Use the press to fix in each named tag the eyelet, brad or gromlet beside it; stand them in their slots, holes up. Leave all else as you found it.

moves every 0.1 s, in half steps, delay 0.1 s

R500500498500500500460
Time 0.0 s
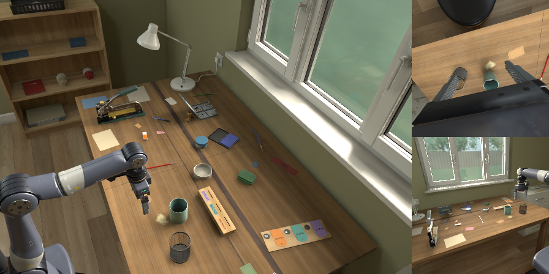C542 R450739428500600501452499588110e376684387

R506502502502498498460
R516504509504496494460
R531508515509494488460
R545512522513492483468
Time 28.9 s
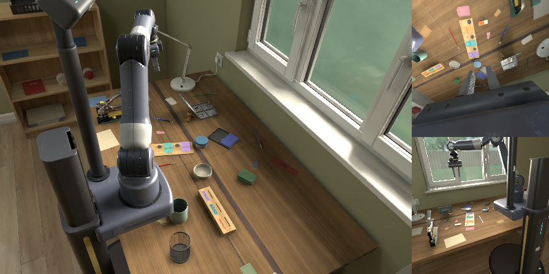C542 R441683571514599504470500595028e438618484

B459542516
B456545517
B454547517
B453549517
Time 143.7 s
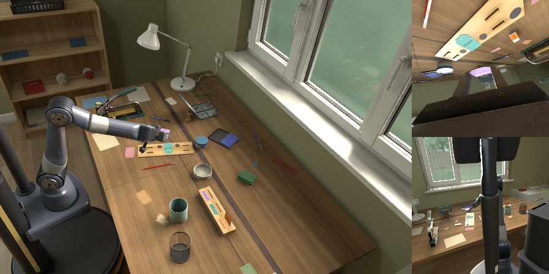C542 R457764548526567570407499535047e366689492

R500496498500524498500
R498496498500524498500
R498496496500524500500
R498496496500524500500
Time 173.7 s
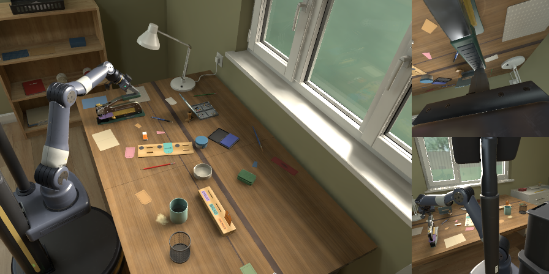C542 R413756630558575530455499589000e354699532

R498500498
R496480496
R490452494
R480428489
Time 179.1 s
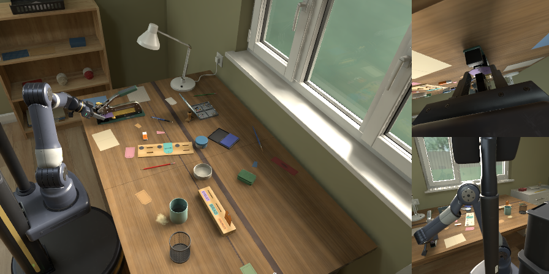C542 R365784606566567534456499590047e335692520

R492496494
R482492489
R461492478
R441496469
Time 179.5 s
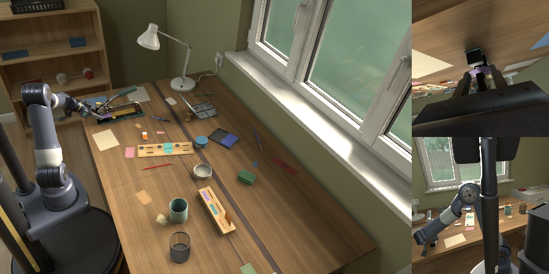C542 R360783604566567534456499590047e334691518

R428498463
R432498459502502502500
R476496449510512506500
R527490439520522511500
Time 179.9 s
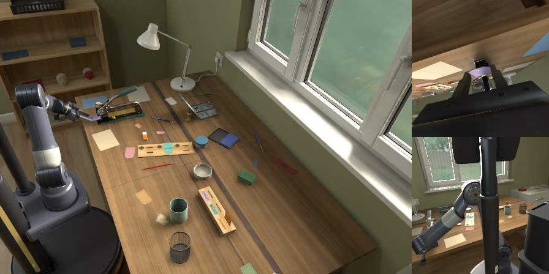C542 R349782594566567534459495591047e331689513

R565488437525528513500
R583488437527532513500
R589488436527534513500
R589488436527534513500
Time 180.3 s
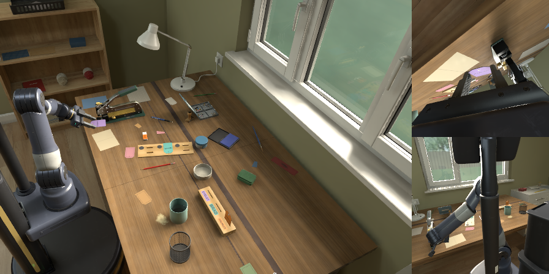C542 R367780579567567531486471594047e337686499

R591488436529534513500
R591488436529534513500
R589488436529532513500
R587488438529532513500
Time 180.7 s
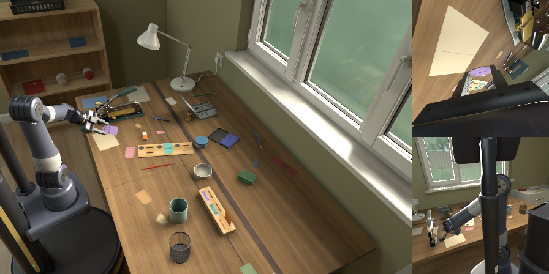C542 R387777566567568530513450586047e339685484

R589486436527534513500
R589488436527534513500
R589488438529532513500
R589488438529532513500
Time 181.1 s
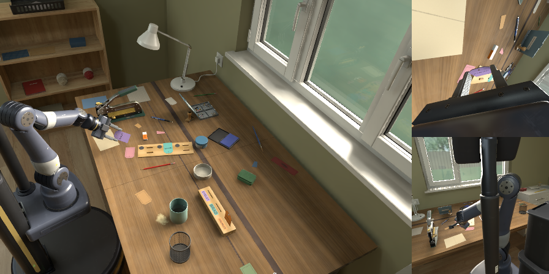C542 R404775554567569528535437570047e334686476

R589488436527534513500
R589488438527534513500
R589488438527534513500
R587488440527532513500
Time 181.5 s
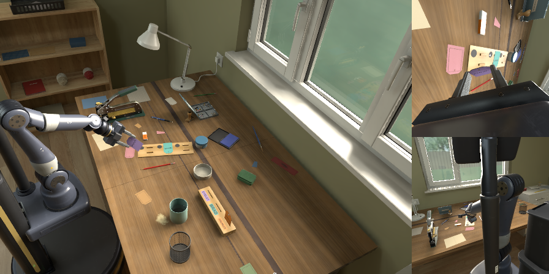C542 R423773541566570527557430543047e330686479

R585488442525530513500
R584488444525530513500
R586488444527532513500
R589488440527532513500
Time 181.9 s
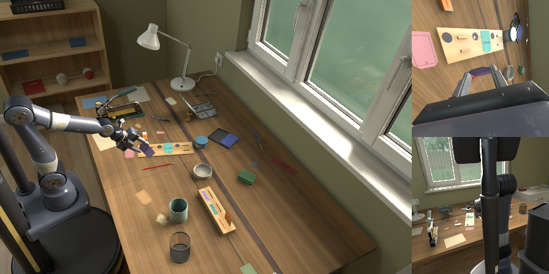C542 R442770529565572526571431514047e336685485

R589488438527532513500
R591488438529534513500
R591490438529534513500
R589490438527534513500
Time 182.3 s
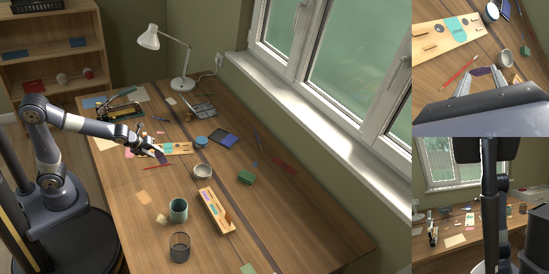C542 R464768514563573526578441477047e350686488

R589488440527534513500
R589488440527534513500
R589488438527532513500
R587488440527532513500
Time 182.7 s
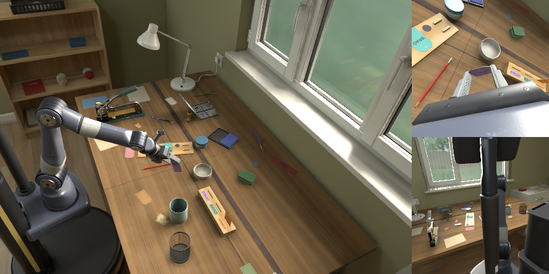C542 R481765502561575526575456451047e366689486

R589488438529534513500
R587488440530534511500
R587488440528534511500
R587486440527534513500
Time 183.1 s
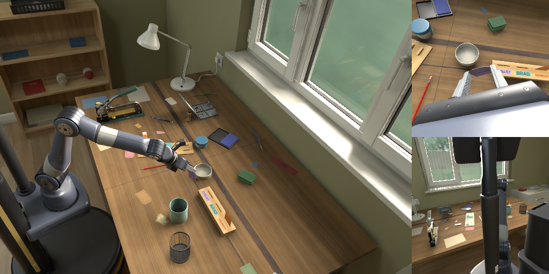C542 R500763489560575527563477426047e383697481

R589488440527534513500
R582492443526530511500
R560514459520522507500
R535536475512514505500
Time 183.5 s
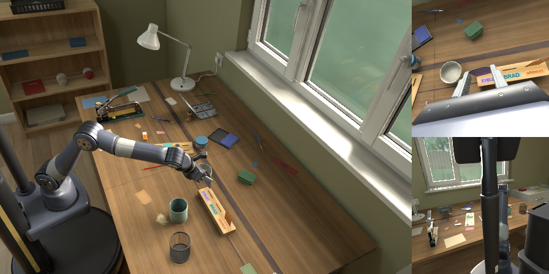C542 R518764477559576529545499411047e400709475

R514536491
R502524498500502500500
R498514500
R498508502
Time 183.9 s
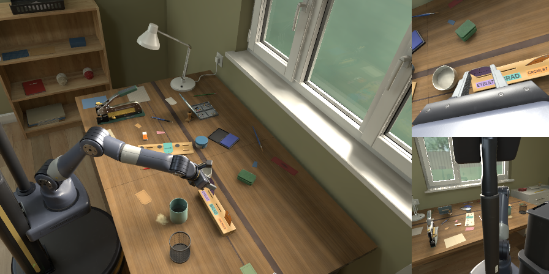C542 R519769476559576528544500410047e402712474

hold
hold
R498498500
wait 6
R496498502
hold
hold
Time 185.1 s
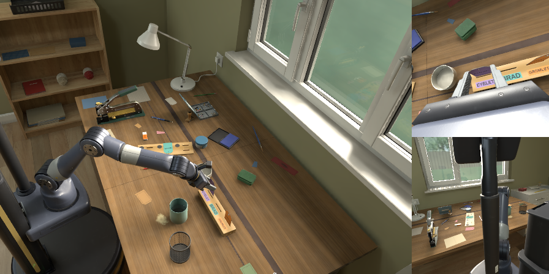C542 R519770476559576528544500410047e402711475

hold
R496504502502500498500
R496510502
R496510502502500498500
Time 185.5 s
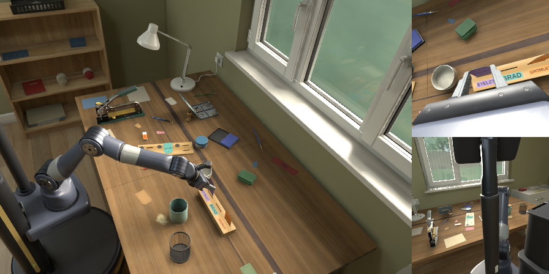C542 R519771477559575529544500410047e402711474

R496508502
R496506502
R498506500
hold
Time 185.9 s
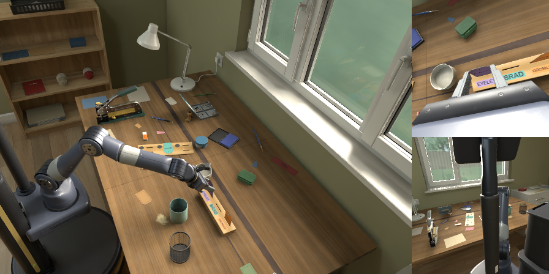C542 R518773477560575529544500410047e402711474

hold
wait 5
R500494500
R500492500498500498500
R500496500
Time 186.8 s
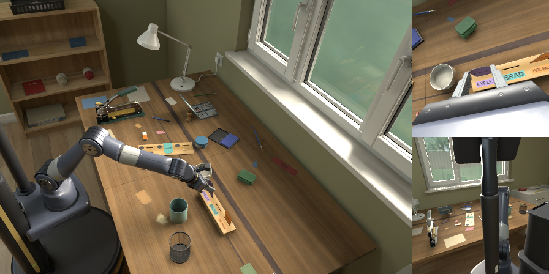C542 R519773477560575529544500410047e402711474

R498504500
hold
hold
hold
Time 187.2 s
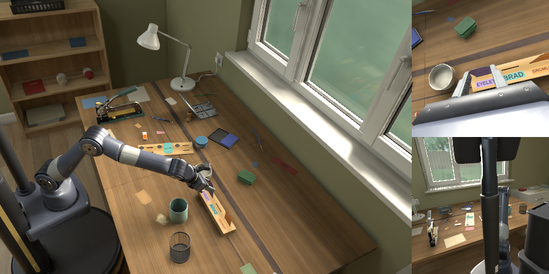C542 R518773477560574529544499410047e402711475

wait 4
R500502500
R500506500502500500500
R500508500
R498510500500500502500
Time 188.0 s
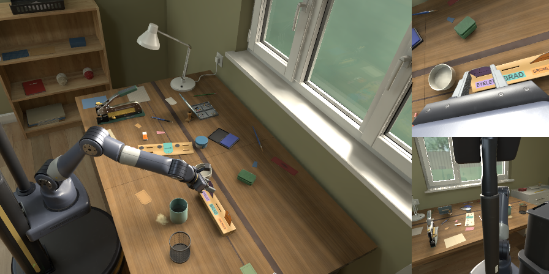C542 R519774477560574530544500410047e402711474

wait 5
R498502502
R498496500
R498490500
R500486500
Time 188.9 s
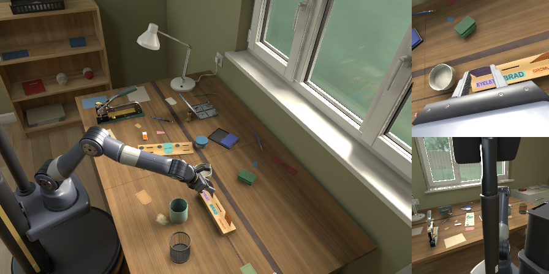C542 R519773477560575529544500410047e402711474

hold
R498496500
hold
hold
hold
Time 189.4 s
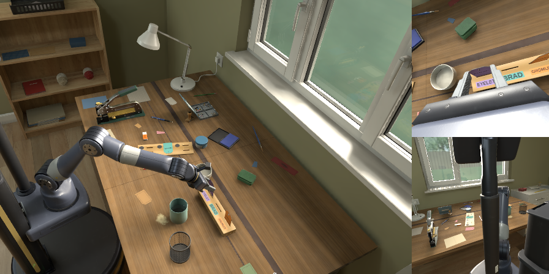C542 R519772477560575529544500410047e402711474

R498500502
R498504502
R500506500
R500504500
R498502500
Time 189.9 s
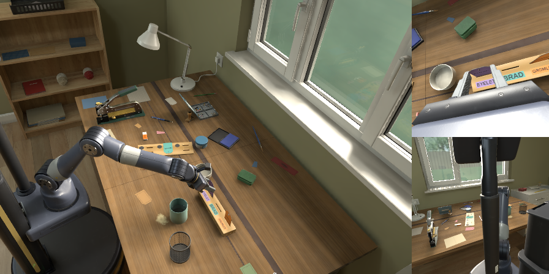C542 R519773477560575529544500410047e402712474

hold
hold
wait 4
R498494500
R498490500
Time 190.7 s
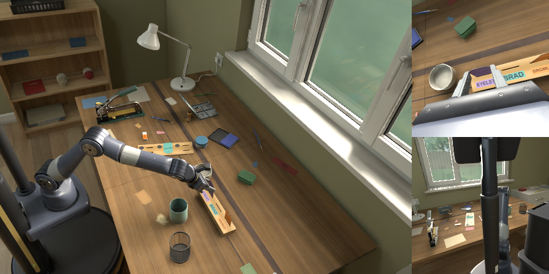C542 R519773477560575529544500410047e402711474

R498496500
R498504500
hold
hold
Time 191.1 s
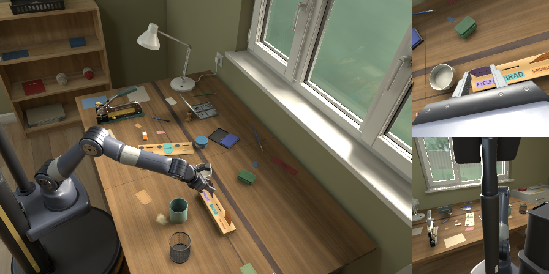C542 R519773477560575529544500410047e402711474

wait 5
R500502500500498498500
R500504500
R498506500
R498506500
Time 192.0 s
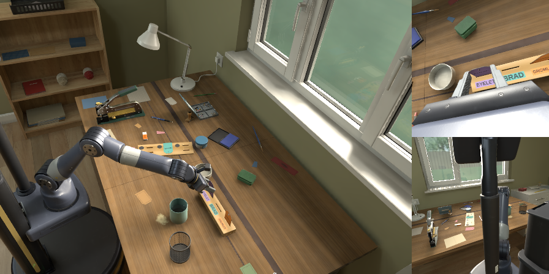C542 R519774477560574530545500411047e402711474

R498508500
R498510500
hold
hold
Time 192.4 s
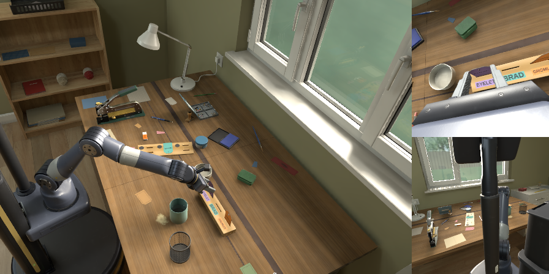C542 R519774476561573530545500410047e402711474

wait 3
R500504500
R500496500
R498492500
R498486502
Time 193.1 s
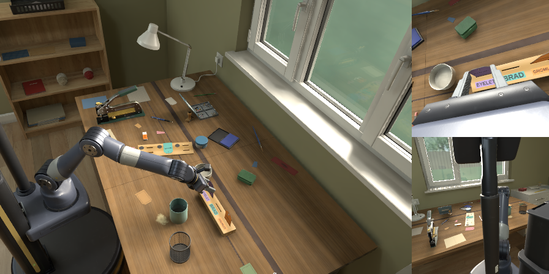C542 R519773476560574530545500411047e402711474

hold
hold
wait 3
R498500498
R498502498
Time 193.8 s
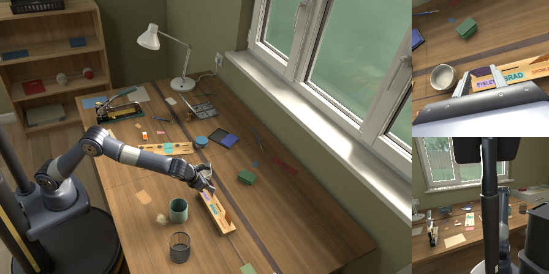C542 R519772477560574530545500411047e402711474

R498504500
R500504502
R500502500
R498500500
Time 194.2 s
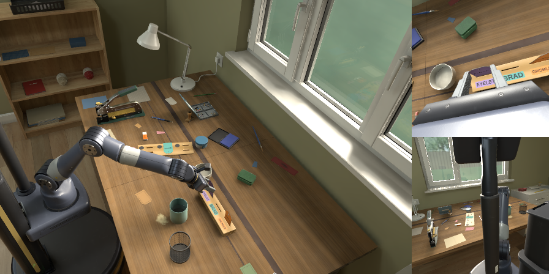C542 R519773477560574530545500411047e402711474

hold
hold
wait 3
R498494500500502500500
R498490500
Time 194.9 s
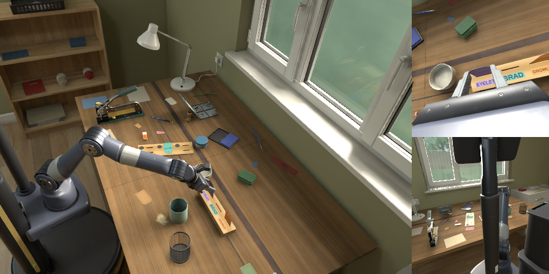C542 R519773477560574530544500410047e402711474

R500492500500502500500
R500498500
R498504500
R498506500
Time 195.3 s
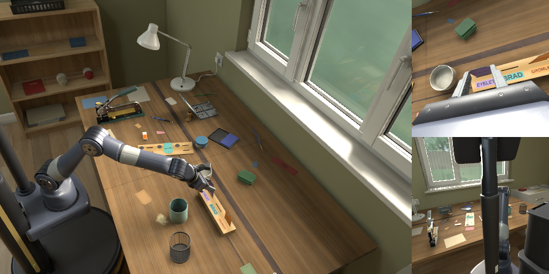C542 R519772476560574529543500410047e402711474

hold
hold
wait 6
R496498502
R496500500
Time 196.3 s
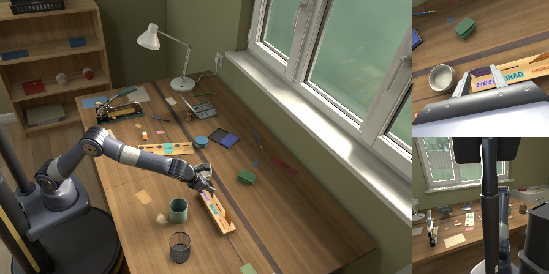C542 R518773477560574529543500410047e402711474

R496500500500498500500
hold
hold
hold
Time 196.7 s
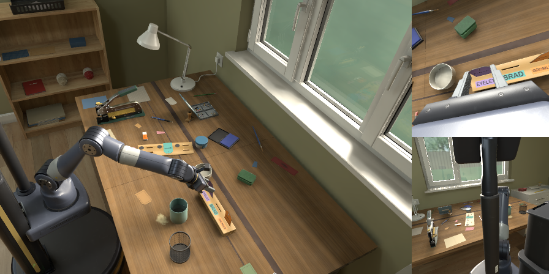C542 R518774476560574529544500410047e402711474

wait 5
R500500500
R500502500
R498504500
R498504500
R498502500
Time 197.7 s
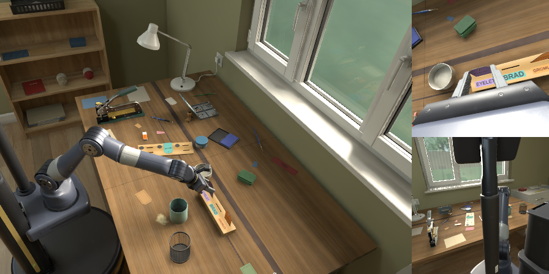C542 R518774476560574529544500410047e402711474

R498502500
hold
hold
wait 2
R500506502
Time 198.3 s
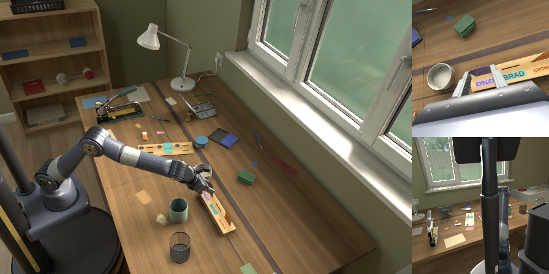C542 R518775476560574529544500410047e402711474

R500512502
R500514500500500502500
R500510500
hold
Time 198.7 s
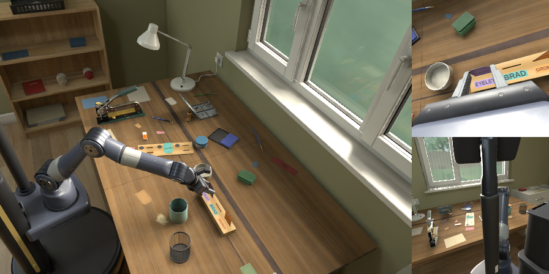C542 R519778476559575529544500410047e403713474

R498500500500500500519
hold
hold
hold
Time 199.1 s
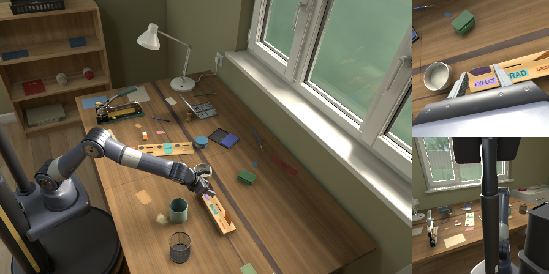C542 R519778476559575529544501410066e403713474

R498494500
R492482498
R482464493
R470440489
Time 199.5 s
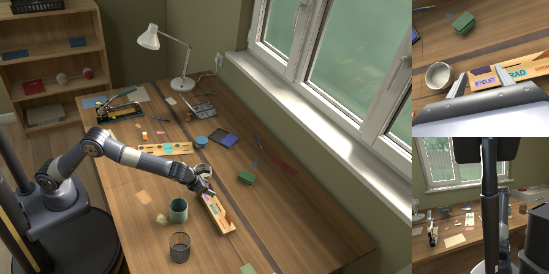C542 R516773476559575529544501410066e401711474

R462428488498498498484
R450438506492486494500
R439460527486472491500
R438482543482464489500
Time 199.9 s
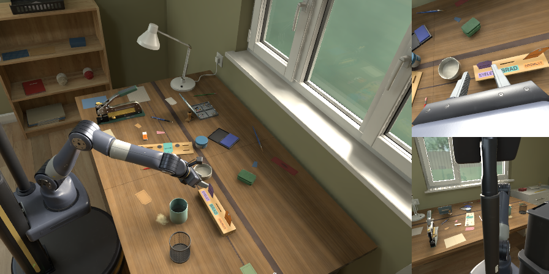C542 R507762477559574531553494415050e391702475

R442496550481460487500
R440502551481460487500
R440502549481460487500
R440504549480460489500
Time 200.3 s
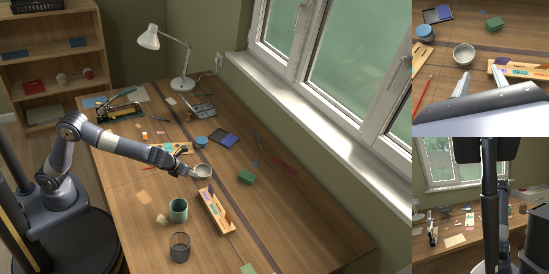C542 R492762489556574538576474440050e380695479

R440504549480460489500
R438504549481460487500
R438504549481460487500
R438506547480462489500
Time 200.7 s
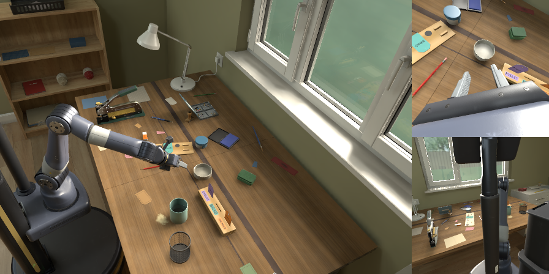C542 R479763500551575542586459469050e371691483

R436506547480460489500
R436506545483460487500
R438506545483460487500
R438506545483460485500
